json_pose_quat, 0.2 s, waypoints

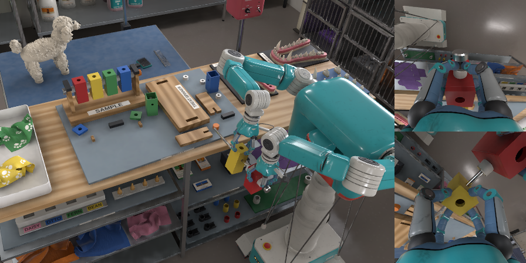R 429 -103 188, 20 7 -98, 98 6 20, 43, tips 0 -28 122, 28 0 123, 0 28 122, -29 0 121. L 427 49 154, 1 -1 -100, 65 76 0, 41, tips 0 12 124, 12 0 124, 0 -43 123, -42 0 123. Base. Camera 1106 728 1256, -36 -63 -69, -89 45 6
{"right": {"position": [0.429, -0.103, 0.188], "rotation": [0.047, 0.679, 0.726, 0.094], "gripper": 0.043, "thumb": [0.000, -0.028, 0.122], "index": [0.028, 0.000, 0.123], "middle": [0.000, 0.028, 0.122], "ring": [-0.029, 0.000, 0.121]}, "left": {"position": [0.427, 0.049, 0.154], "rotation": [0.006, 0.345, 0.939, -0.002], "gripper": 0.041, "thumb": [0.000, 0.012, 0.124], "index": [0.012, 0.000, 0.124], "middle": [0.000, -0.043, 0.123], "ring": [-0.042, 0.000, 0.123]}, "base": [0.000, 0.000, 0.000]}

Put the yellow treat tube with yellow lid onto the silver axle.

{"right": {"position": [0.429, -0.103, 0.189], "rotation": [0.048, 0.679, 0.727, 0.094], "gripper": 0.029, "thumb": [0.000, 0.004, 0.104], "index": [-0.017, 0.000, 0.089], "middle": [-0.002, -0.015, 0.089], "ring": [0.015, 0.000, 0.088]}, "left": {"position": [0.426, 0.049, 0.155], "gripper": 0.023, "thumb": [0.000, -0.017, 0.098], "index": [-0.029, 0.000, 0.080], "middle": [0.000, 0.007, 0.097], "ring": [0.007, 0.000, 0.097]}, "base": [0.000, 0.000, -0.001]}
